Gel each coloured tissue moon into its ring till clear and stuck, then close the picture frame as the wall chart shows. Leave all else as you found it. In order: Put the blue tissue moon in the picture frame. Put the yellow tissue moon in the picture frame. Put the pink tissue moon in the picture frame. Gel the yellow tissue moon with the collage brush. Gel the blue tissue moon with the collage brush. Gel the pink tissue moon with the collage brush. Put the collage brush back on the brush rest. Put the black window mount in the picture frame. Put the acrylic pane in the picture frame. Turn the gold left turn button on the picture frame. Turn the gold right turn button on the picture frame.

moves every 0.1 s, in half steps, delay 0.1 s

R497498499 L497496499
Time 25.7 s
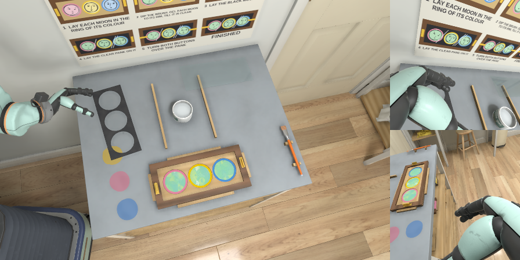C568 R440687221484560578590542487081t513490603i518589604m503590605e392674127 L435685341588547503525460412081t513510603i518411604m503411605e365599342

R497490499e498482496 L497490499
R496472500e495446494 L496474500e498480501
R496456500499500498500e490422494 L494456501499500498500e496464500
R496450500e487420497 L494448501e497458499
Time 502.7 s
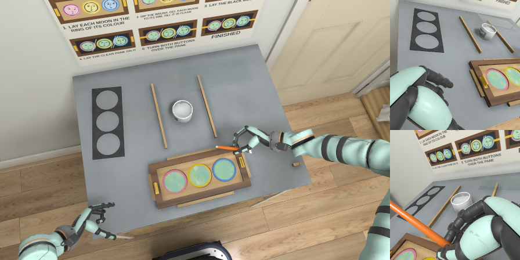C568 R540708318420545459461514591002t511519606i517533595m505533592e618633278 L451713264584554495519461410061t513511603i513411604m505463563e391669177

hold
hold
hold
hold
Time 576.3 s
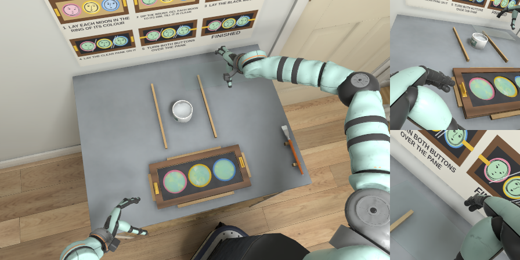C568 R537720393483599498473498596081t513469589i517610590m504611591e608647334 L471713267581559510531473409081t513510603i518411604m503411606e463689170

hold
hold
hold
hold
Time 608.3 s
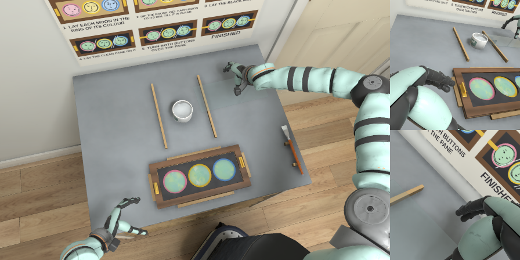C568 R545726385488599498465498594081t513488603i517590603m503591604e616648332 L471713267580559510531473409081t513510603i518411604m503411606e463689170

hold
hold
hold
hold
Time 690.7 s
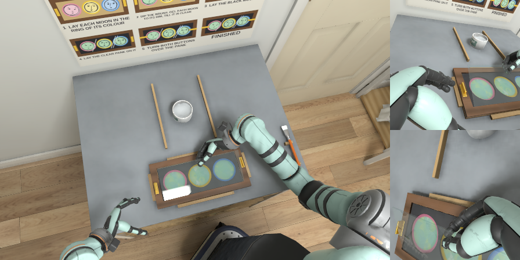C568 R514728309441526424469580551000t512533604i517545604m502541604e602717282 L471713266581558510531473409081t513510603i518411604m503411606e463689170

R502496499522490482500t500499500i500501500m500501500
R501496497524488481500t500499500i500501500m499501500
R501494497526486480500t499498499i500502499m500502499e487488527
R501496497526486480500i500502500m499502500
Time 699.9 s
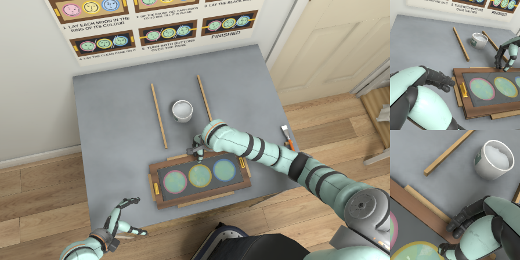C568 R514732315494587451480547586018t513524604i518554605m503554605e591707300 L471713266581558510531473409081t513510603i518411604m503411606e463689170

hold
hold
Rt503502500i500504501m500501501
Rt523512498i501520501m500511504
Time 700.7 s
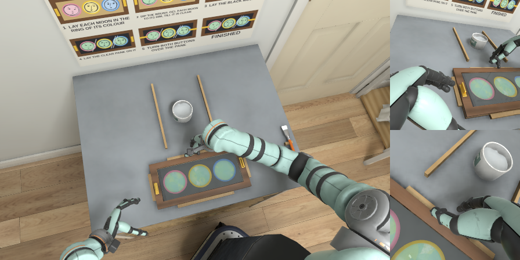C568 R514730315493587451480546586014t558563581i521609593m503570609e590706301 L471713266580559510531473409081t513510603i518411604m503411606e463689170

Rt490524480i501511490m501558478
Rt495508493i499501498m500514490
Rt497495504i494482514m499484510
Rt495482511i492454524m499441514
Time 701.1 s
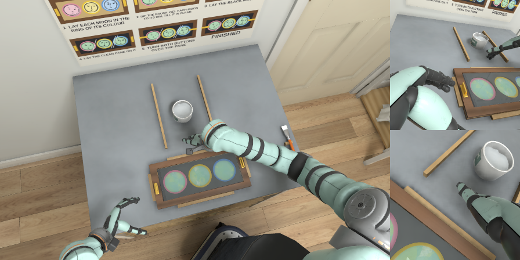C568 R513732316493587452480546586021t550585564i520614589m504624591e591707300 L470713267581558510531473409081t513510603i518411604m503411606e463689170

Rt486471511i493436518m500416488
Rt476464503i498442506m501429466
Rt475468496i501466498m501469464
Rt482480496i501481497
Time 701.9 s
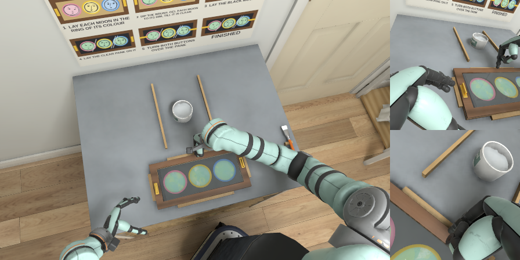C568 R513732317493587451480547586000t519538569i513556608m505537564e591707300 L471713267581558510531473409081t513510603i518411604m503411606e463689170

Ri503477494
Ri503477494
Ri503476493
Ri503475492
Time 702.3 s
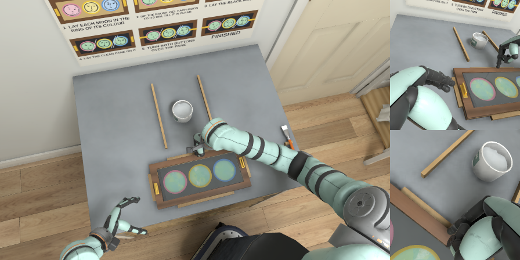C568 R514732317493587452480546586000t518537568i514553608m505537562e591707301 L471713267581558510531473409081t513510603i518411604m503411606e463689170

Ri503474491
Ri502473491
Ri503472490
Ri504471489
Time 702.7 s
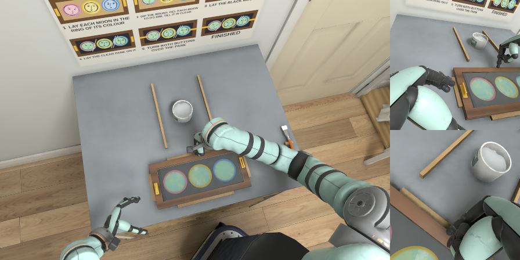C568 R513732318493587452480546587000t518537568i513551607m505537562e591706301 L470713267581558510531473409081t513510603i518411604m503411606e463689170

Ri506471488
Ri507471488
Ri507470487
Ri507469486
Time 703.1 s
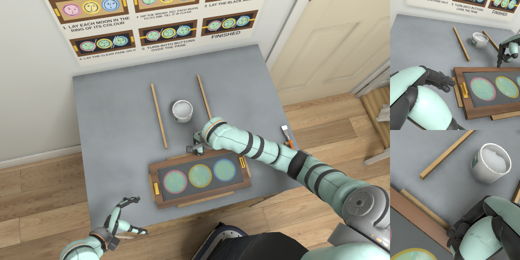C568 R513732318493587452480546587000t518537568i513550607m505537562e591706301 L471713267581558510531473409081t513510603i518411604m503411606e463689169

hold
Ri508468486
Ri508468485
Ri508468485
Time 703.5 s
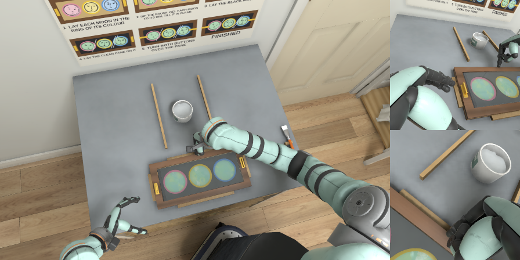C568 R513731318493588452480546587000t518537568i513548607m505537562e591706301 L471713267581558510531473409081t513510603i518411604m503411606e463689169

Ri508468484
hold
Ri508467484
hold
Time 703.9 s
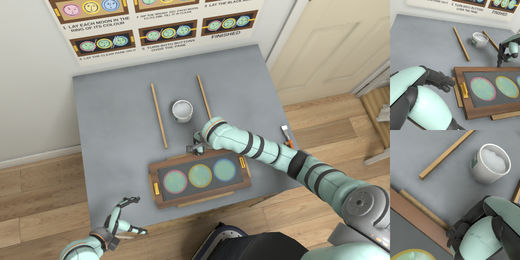C568 R513731318493588452480546587000t518537568i513548607m505537562e591706301 L471713267581558510531473409081t513510603i518411604m503411606e463689169

Ri508467483
Ri509467482
Ri509467482
hold
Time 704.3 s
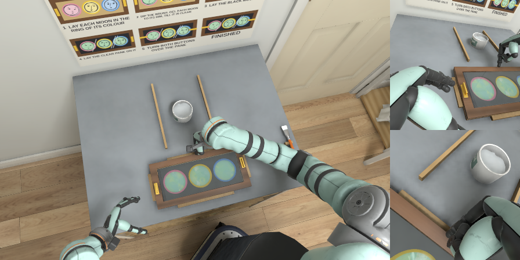C568 R513731318493588452480546587000t518537568i513548607m505537562e591706301 L471713267581558510531473409081t513510603i518411604m503411606e463689169

hold
R505496478
R505482478497498499500
R509466478498500501500
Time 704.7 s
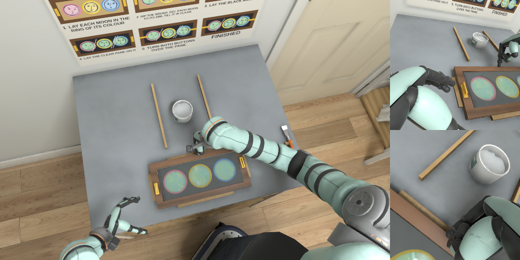C568 R513731318493588452480546587000t518537568i513548607m505537562e591706301 L471713267581558510531473409081t513510603i518411604m503411606e463689169

R524468481503508505500i509467482
R540480487508516512500
R552496488512518516500i509469481
R554502500515522517500i502494496
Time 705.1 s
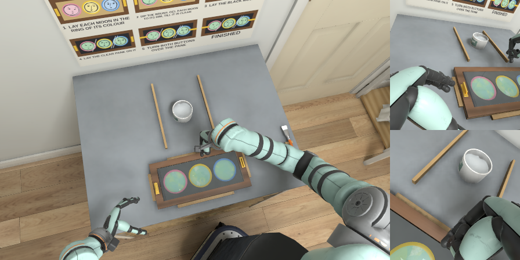C568 R520725316481590460485537591000t518535568i518524596m505537562e600708299 L471713266581558510531473409081t513510603i518411604m503411606e463689169

R549506509515522517500i499507504
R546508513518522518500i498510506
R546508511518522518500
R548506507516522519500i499506503
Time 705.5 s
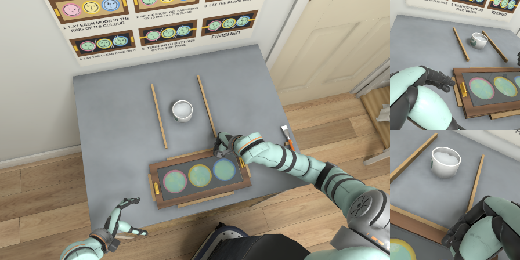C568 R529727319465590475495525597000t518537568i516532601m505537562e612710294 L471713266581558510531473409081t513510603i518411604m503411606e463689170

R552504505518522518500i499504502
R551506504519522520500i499505502
R547508505519522520500
R546508508518522518500
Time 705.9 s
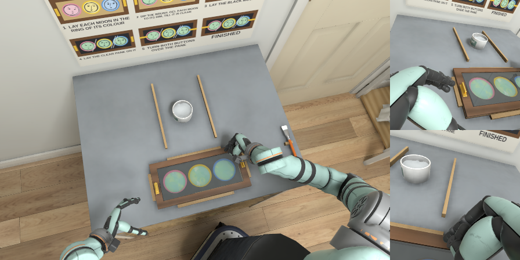C568 R540729322447585496511511599000t518537568i515539604m505537562e631710282 L471713266581559510531473409081t513510603i518411604m503411606e463689170

R546508508518522518500
R547508505518522518500
R539506503514518515500
R528502502511514513500
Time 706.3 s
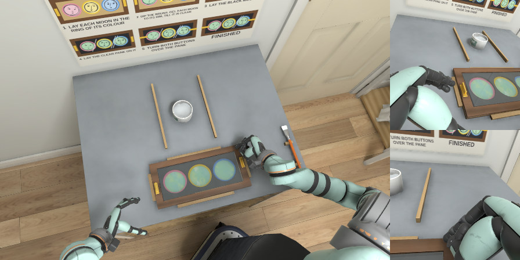C568 R550730324438577515525502597000t518537568i515538604m505537562e642708272 L471713266581558510531473409081t513510603i518411604m503411606e463689170

R516500501
hold
hold
hold
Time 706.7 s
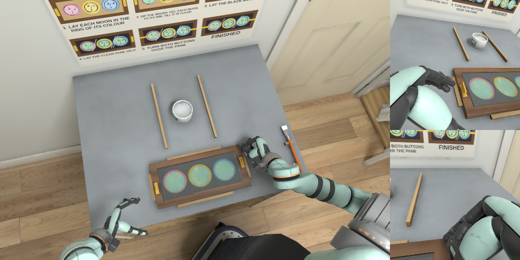C568 R552731324436574519528500596000t518537568i515538604m505537562e643707269 L471713266581558510531473409081t513510603i518411604m503411606e463689170

hold
hold
hold
hold
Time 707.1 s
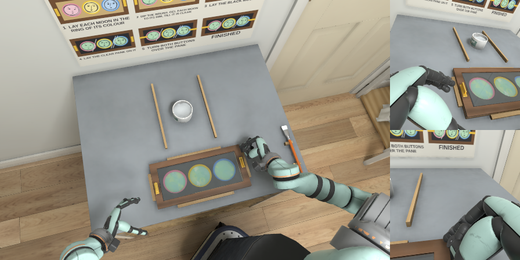C568 R552731324436575519528500596000t518537568i515538604m505537562e643707269 L471713266581559510531473409081t513510603i518411604m503411606e463689170

hold
hold
hold
hold
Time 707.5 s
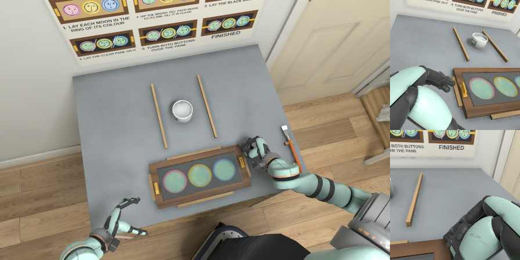C568 R552731324436575519528500596000t518537568i515538604m505537562e643707269 L471713266581558510531473409081t513510603i518411604m503411606e463689170

hold
hold
hold
hold
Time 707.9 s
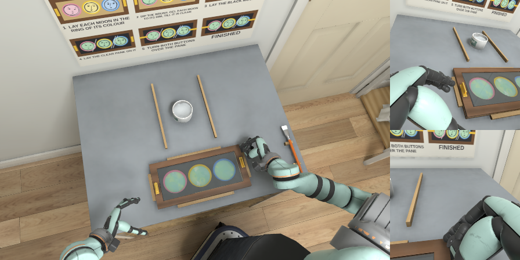C568 R552731324436575519528500596000t518537568i515538604m505537562e643707269 L471713266581558510531473409081t513510603i518411604m503411606e463689170

hold
hold
hold
hold
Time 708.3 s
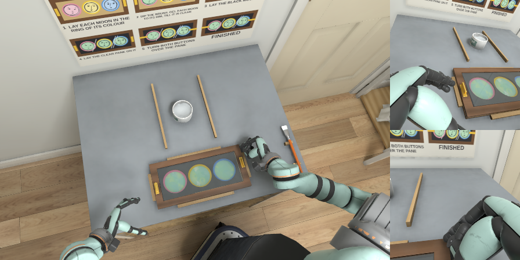C568 R552731324436575519528500596000t518537568i515538604m505537562e643707269 L471713266581558510531473409081t513510603i518411604m503411606e463689170

hold
hold
hold
hold
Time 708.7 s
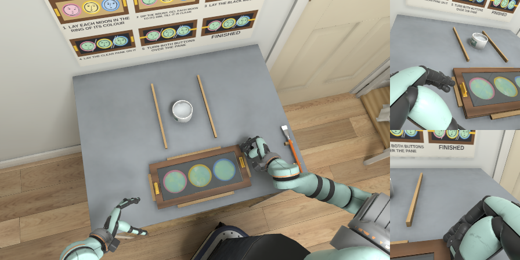C568 R552731324436575519528500596000t518537568i515538604m505537562e643707269 L471713266581558510531473409081t513510603i518411604m503411606e463689170

hold
hold
hold
hold
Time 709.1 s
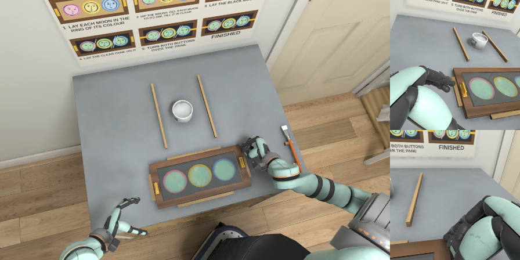C568 R552731324436575519528500596000t518537568i515538604m505537562e643707269 L471713266581558510531473409081t513510603i518411604m503411606e463689170

hold
hold
hold
hold
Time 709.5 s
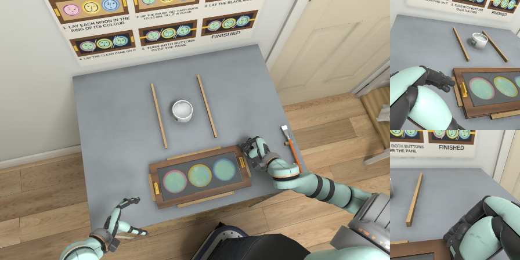C568 R552731324436575519528500596000t518537568i515538604m505537562e643707269 L471713266581558510531473409081t513510603i518411604m503411606e463689170

hold
hold
hold
hold
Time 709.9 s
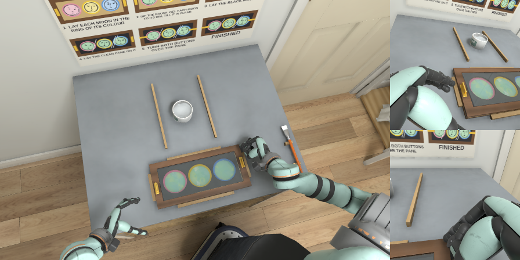C568 R552731324436575519528500596000t518537568i515538604m505537562e643707269 L471713266581558510531473409081t513510603i518411604m503411606e463689170

hold
hold
hold
hold
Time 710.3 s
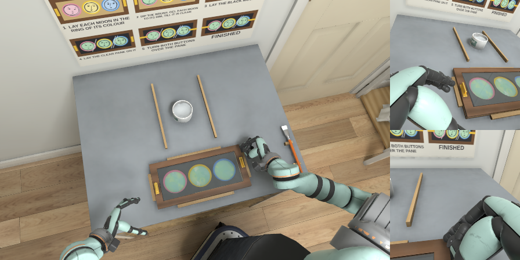C568 R552731324436575519528500596000t518537568i515538604m505537562e643707269 L471713266581558510531473409081t513510603i518411604m503411606e463689170

hold
hold
hold
hold
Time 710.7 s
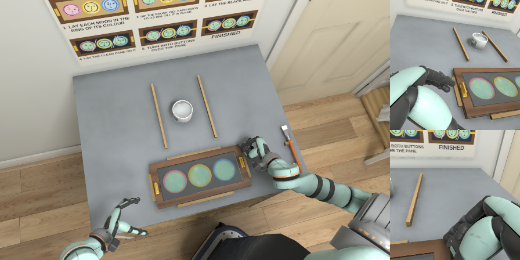C568 R552731324436575519528500596000t518537568i515538604m505537562e643707269 L471713266581558510531473409081t513510603i518411604m503411606e463689170

hold
hold
hold
hold
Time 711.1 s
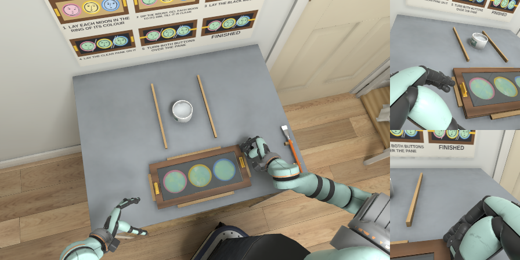C568 R552731324436575519528500596000t518537568i515538604m505537562e643707269 L471713266581558510531473409081t513510603i518411604m503411606e463689170

hold
hold
hold
hold
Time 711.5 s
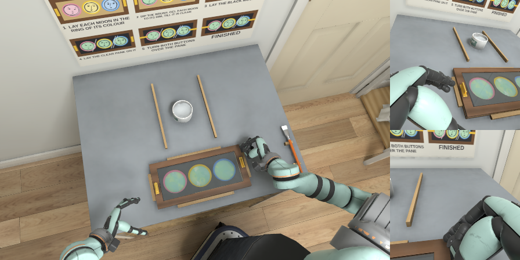C568 R552731324436575519528500596000t518537568i515538604m505537562e643707269 L471713266581558510531473409081t513510603i518411604m503411606e463689170

hold
hold
hold
Lt504498501i500498499m500499500
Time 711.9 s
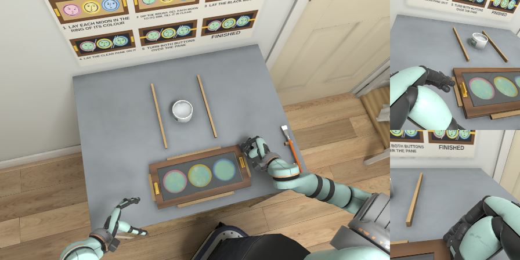C568 R552731324436575519528500596000t518537568i515538604m505537562e643707269 L471713266581558510531473409081t513510603i518411604m503411606e463689170

Lt527481502i501490496m500493499
Lt547456492i502482490m500484496
Lt544433475i504474481m500473489
Lt515426461m500470483
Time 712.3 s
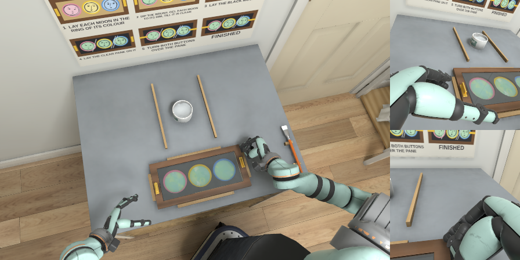C568 R552731324436575519528500596000t518537568i515538604m505537562e643707269 L471713266581558510531473409065t560471596i520394595m503393601e463689170

Lt487442466m500481488
Lm500491492
Lt492490493i500499499m500499498
Lt496503503i495517512m500517511
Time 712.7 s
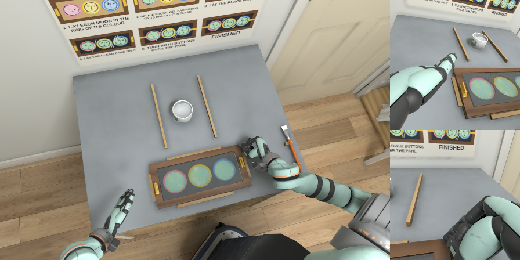C568 R552731324436575519528500596000t518537568i515538604m505537562e643707269 L471713266581558510531473409024t551416564i522384587m503374589e463689170

Lt494517509i493544521m500557515
Lt485528510i494564515m501581488
Lt476536502i498555504m502566465
Lt476532495i500533497m501531464
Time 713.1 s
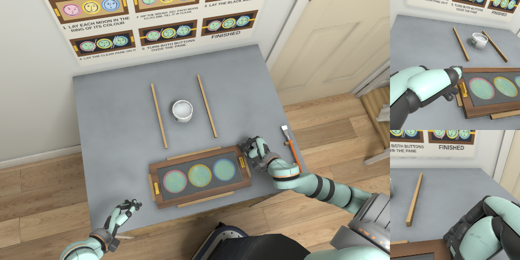C568 R552731324436575519528500596000t518537568i515538604m505537562e643707269 L471713266581558510531473409000t535441574i514446608m504456584e463689170

Lt485520496
Lt492509497i500505499
Lt496503498m501501495
R503496496501500502500 L503500505503496501500t498501499
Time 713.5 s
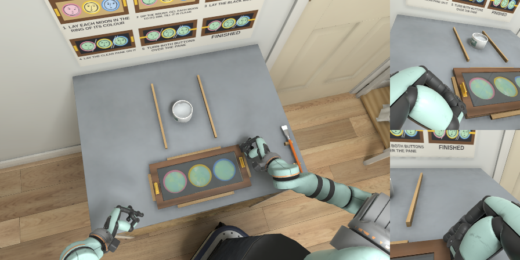C568 R552731324436575519528500596000t518537568i515538604m505537562e643707269 L471713266581558510531473409000t520461570i514459605m505463565e463689170

R506492490502500504500 L506506517507488505500t499501499i500501500
R511488481504500507500e517490489 L511512526509482509500t498501498
R514484475503500510500 L512518534512478510500
R515482472503500510500 L514520538512474512500
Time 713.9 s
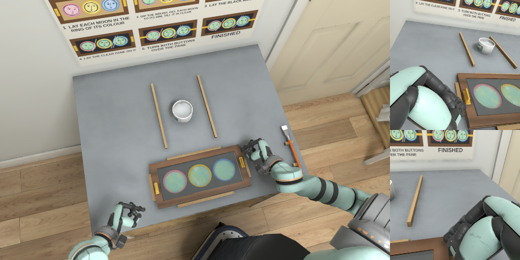C568 R553729322433572520528500596000t518537568i515538604m505537562e646706268 L472716271576561521541479411000t518463568i514460605m506464562e465692170

R516482470504500512500 L514520538512474512500
R515488472504500512500 L512520538514474511500
R513500476502500508500 L513520540514474511500
R509512482503500505500e513490482 L513522536512476510500
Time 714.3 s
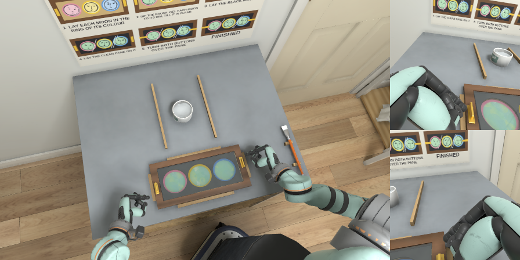C568 R556727315428565521528500596000t518537568i515538604m505537562e652702259 L474722282564564543560493421000t518463567i515460604m506464562e474701173

R506518490502500504500e507494492 L511528526509480509500
R503522496e503500496 L506534517507486505500
R502522499e498502496 L504536509504492503500
R500518500e496502497 L501534502
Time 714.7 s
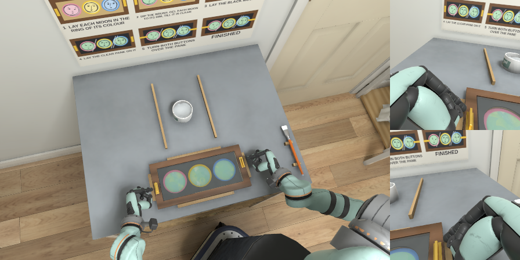C568 R557731314426564522528500596000t518537568i515538604m505537562e653702258 L476728287557564552568499427000t518463567i515460604m506464562e480706174

R501512497e497502499 L499528498
R501508497e499502498 L501518497
Re498500501
hold
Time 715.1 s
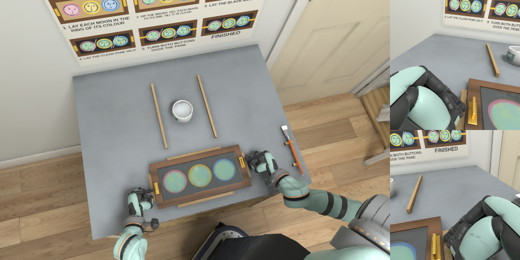C568 R557734314427564522528500596000t518537568i515538604m505537562e652702258 L476734287556564553569500427000t518463567i515460604m506464562e483707175

hold
hold
R495496498 L507498501
R489496496 L513498503501500502500
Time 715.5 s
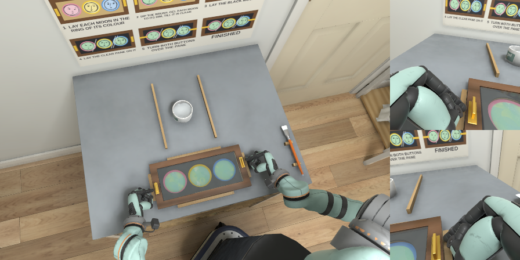C568 R557734314427564522528500596000t518537568i515538604m505537562e652702258 L476734287556564553569500427000t518463567i515460604m506464562e483707175

R487498495 L516498501
R487498495 L517498498
R487496495 L516496501
R486496494 L515496504
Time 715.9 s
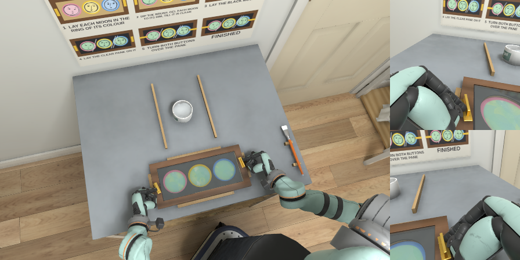C568 R553734314427564522528500596000t518537568i515539604m505537562e649705258 L479734288555565553569500428000t518463567i514460605m506464562e485709175

R487498493i499502501 L517496507
R491498491 L521498512
R495498489 L522498518
R497498490 L526496521
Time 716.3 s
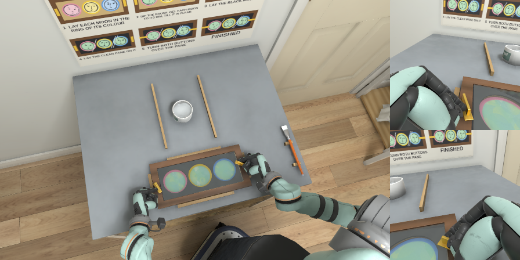C568 R550734311427564522528499596000t518537568i514543606m505537562e647706256 L479734288555565553570500428000t518463567i514460604m506464562e486709176

R499492498i500498499 L529488517
R501480506e494504510 L531478513i500499500
R502462508e495504513 L530458512
R505448506i500497499e494504510 L529442513i500499500
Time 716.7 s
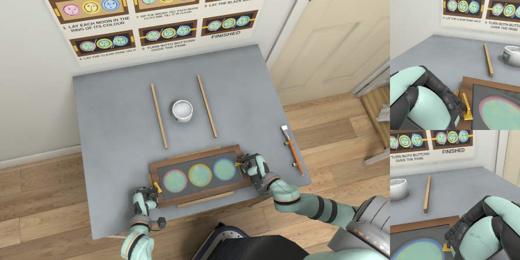C568 R549731311427564522528499596000t518537568i514542605m505537562e646707257 L480732288554565553570500428000t518463567i514458605m506464562e486709176

R505452506i501496499e491504504 L528446511
R504464504e490506503 L525460510
R504480503i500499500e493506504 L521478510i500502500
Ri500501501e496504502 Li501504499
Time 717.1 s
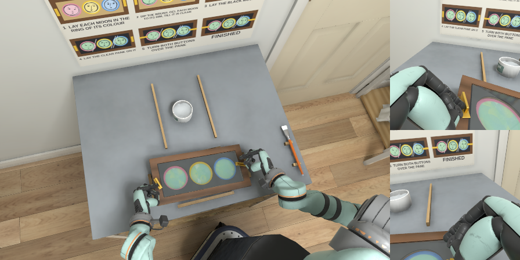C568 R549722312427564522528500596000t518537568i515539604m505537562e645707258 L481722288554565553570501428000t518463567i514455606m506464562e485708176

hold
R504498500
Li502510497
L516498505i502512497
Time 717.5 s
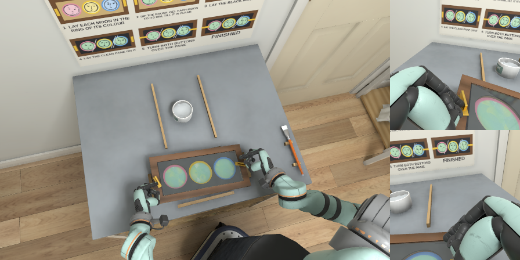C568 R549721312427564522528500596000t518537568i515539604m505537562e645708258 L481722288554565553570501428000t518463567i513450607m506464562e485708176

R505500502 Li502513496
R506500504 Li502514496
Li503515495
Li503515495
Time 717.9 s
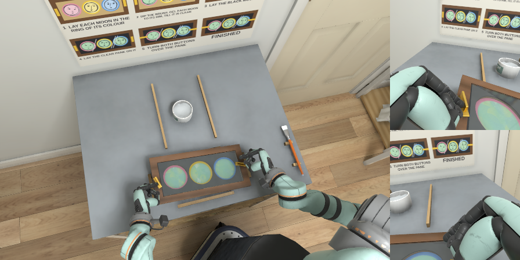C568 R549722312427564522528500596000t518537568i515539604m505537562e645707258 L481722288554565553570501428000t518463567i513453606m506464562e485708176

Li503514495
Li502514495
Li502514494
Li502514494
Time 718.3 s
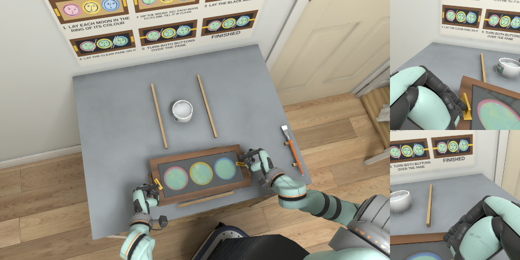C568 R549722312427564522528500596000t518537568i515539604m505537562e645707258 L481722288554565553570501428000t518463567i514459605m506464562e485708176

Li503513494
Li501513494
hold
R507498501 L521502507i502510495
